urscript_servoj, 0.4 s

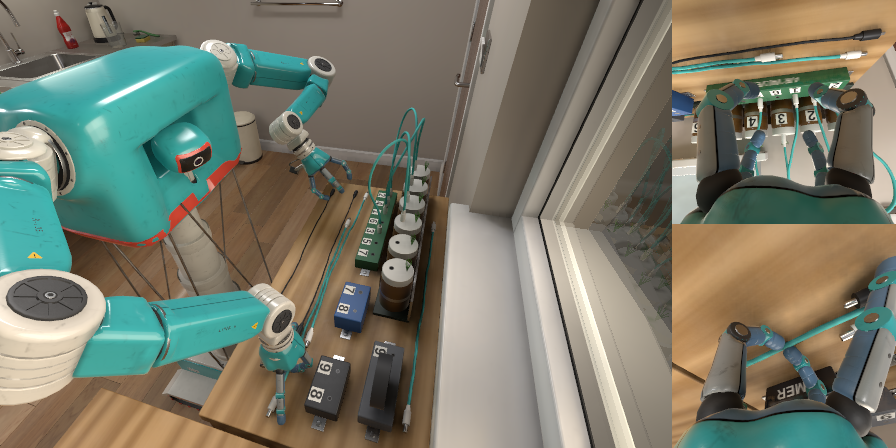R joints 75 55 -107 101 77 -50 52, 422 -267 -1, 4 2 -100, 97 26 4, 4, tips 0 -9 110, 96 0 108, 0 9 111, -96 0 108. L joints 53 59 -78 142 21 -89 44, 384 218 123, 63 1 -77, -48 79 -38, 72, tips 0 42 123, 42 0 123, 0 -43 123, -43 0 123. Torso joints 471. Base. Camera 628 -539 672, -24 72 -66, 96 29 -4
servoj([1.3148, 0.9539, -1.8667, 1.7654, 1.3400, -0.8645, 0.9116]) # right
rq_move(247) # right
set_thumb([0.000, -0.009, 0.110]) # right
set_index([0.096, 0.000, 0.108]) # right
set_middle([0.000, 0.009, 0.111]) # right
set_ring([-0.096, 0.000, 0.108]) # right
servoj([0.9273, 1.0365, -1.3696, 2.4727, 0.3608, -1.5462, 0.7667]) # left
rq_move(110) # left
set_thumb([0.000, 0.042, 0.123]) # left
set_index([0.042, 0.000, 0.123]) # left
set_middle([0.000, -0.043, 0.123]) # left
set_ring([-0.043, 0.000, 0.123]) # left
set_torso([0.471])
set_base([0.000, 0.000, 0.0000])

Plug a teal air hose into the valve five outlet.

servoj([1.3113, 0.9516, -1.8683, 1.7617, 1.3383, -0.8620, 0.9111]) # right
rq_move(255) # right
set_thumb([0.000, -0.004, 0.109]) # right
set_index([0.093, 0.000, 0.110]) # right
set_middle([0.000, 0.000, 0.107]) # right
set_ring([-0.093, 0.000, 0.110]) # right
servoj([0.9282, 1.0360, -1.3690, 2.4721, 0.3622, -1.5465, 0.7663]) # left
set_thumb([0.000, 0.043, 0.123]) # left
set_index([0.043, 0.000, 0.123]) # left
set_middle([0.000, -0.043, 0.124]) # left
